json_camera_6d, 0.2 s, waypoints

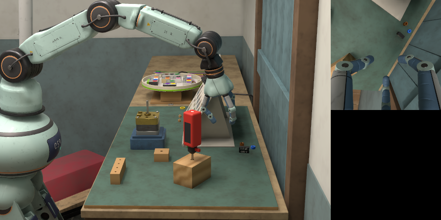R 197 24 1665, 25 90 36, 96 -20 -19, 62, tips 0 -39 146, 34 20 147, -33 20 146. Base. Camera 693, -2 -96 -29
{"arm": {"position": [0.197, 0.024, 1.665], "rotation": [0.104, -0.394, 0.913, 0.961, -0.195, -0.194], "gripper": 0.062, "thumb": [0.000, -0.039, 0.146], "index": [0.034, 0.020, 0.147], "middle": [-0.033, 0.020, 0.146]}, "base": [0.000, 0.000, 0.000]}

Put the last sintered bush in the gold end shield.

{"arm": {"position": [0.204, 0.031, 1.674], "rotation": [0.254, -0.432, 0.866, 0.925, -0.152, -0.347], "gripper": 0.062, "thumb": [0.000, -0.039, 0.146], "index": [0.035, 0.019, 0.147], "middle": [-0.033, 0.020, 0.146]}, "base": [0.000, 0.000, 0.000]}
